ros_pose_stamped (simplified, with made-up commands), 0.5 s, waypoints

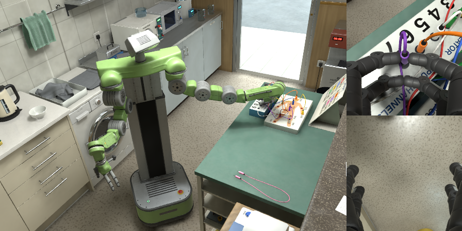R 396 -341 818, -2 3 -100, 87 48 0, 126, tips 18 -74 147, 18 74 147, -18 74 147, -18 -74 147. L 95 806 878, -65 3 -76, 4 100 0, 7, tips 18 11 131, 18 -11 131, -18 -6 131, -18 6 131. Base. Camera 1725 -204 2111, -80 17 -57, 27 96 -9
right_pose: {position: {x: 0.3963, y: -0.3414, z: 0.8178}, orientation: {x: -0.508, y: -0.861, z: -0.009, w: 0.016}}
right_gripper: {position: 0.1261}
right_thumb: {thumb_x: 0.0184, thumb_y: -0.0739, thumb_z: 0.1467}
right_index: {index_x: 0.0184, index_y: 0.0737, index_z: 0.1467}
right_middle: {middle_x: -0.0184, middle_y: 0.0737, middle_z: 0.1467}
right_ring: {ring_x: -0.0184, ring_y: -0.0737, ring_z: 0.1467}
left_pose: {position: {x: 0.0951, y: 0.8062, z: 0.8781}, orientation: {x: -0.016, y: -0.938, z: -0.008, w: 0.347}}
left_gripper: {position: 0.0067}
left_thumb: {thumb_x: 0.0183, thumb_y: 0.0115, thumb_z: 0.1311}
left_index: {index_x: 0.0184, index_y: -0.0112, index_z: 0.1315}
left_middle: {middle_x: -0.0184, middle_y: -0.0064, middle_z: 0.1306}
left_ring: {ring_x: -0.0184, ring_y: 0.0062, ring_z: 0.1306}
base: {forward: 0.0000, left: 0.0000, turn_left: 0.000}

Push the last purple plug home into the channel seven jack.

right_pose: {position: {x: 0.3963, y: -0.3416, z: 0.8177}, orientation: {x: -0.508, y: -0.861, z: -0.009, w: 0.016}}
right_thumb: {thumb_x: 0.0184, thumb_y: -0.0738, thumb_z: 0.1467}
right_index: {index_x: 0.0184, index_y: 0.0736, index_z: 0.1467}
right_middle: {middle_x: -0.0184, middle_y: 0.0736, middle_z: 0.1467}
right_ring: {ring_x: -0.0184, ring_y: -0.0736, ring_z: 0.1467}
left_pose: {position: {x: 0.0989, y: 0.8066, z: 0.8720}, orientation: {x: -0.017, y: -0.955, z: -0.004, w: 0.296}}
left_gripper: {position: 0.0000}
left_thumb: {thumb_x: 0.0183, thumb_y: 0.0083, thumb_z: 0.1292}
left_index: {index_x: 0.0184, index_y: -0.0061, index_z: 0.1292}
left_middle: {middle_x: -0.0184, middle_y: -0.0031, middle_z: 0.1292}
left_ring: {ring_x: -0.0184, ring_y: 0.0030, ring_z: 0.1291}
base: {forward: 0.0000, left: 0.0001, turn_left: 0.000}
